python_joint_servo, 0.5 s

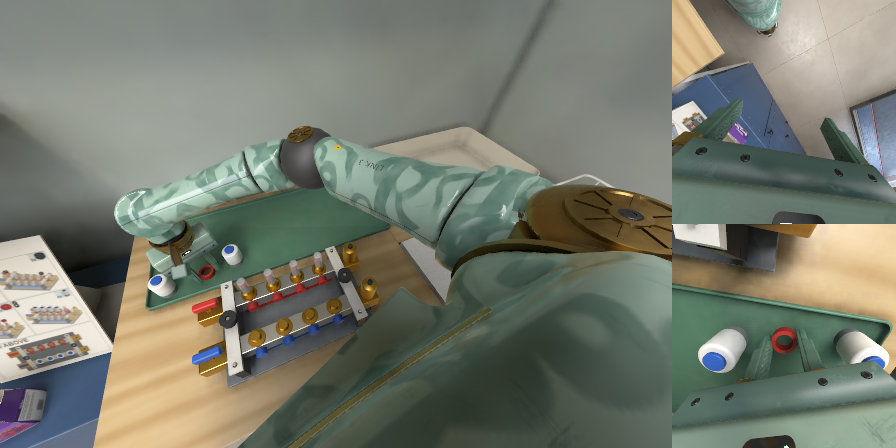R joints 87 2 -102 63 114 -91 86, 515 3 920, 0 -2 -100, -5 100 -2, 35. L joints 88 119 -68 137 -118 121 -173, 204 463 1123, 0 1 -100, -50 87 0, 110. Torso joints 377. Base. Head -42 50. Camera 110 -51 1409, 48 -43 -77, -67 -74 0
right.servo_j([1.511, 0.039, -1.783, 1.106, 1.995, -1.586, 1.509])
right.gripper.move(0.035)
left.servo_j([1.542, 2.085, -1.192, 2.387, -2.065, 2.119, -3.016])
left.gripper.move(0.110)
torso.move(0.377)
base.move(0.000, 0.000, 0.000)
head.move(-0.732, 0.872)

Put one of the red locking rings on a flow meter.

right.servo_j([1.511, 0.038, -1.783, 1.105, 1.995, -1.586, 1.509])
right.gripper.move(0.032)
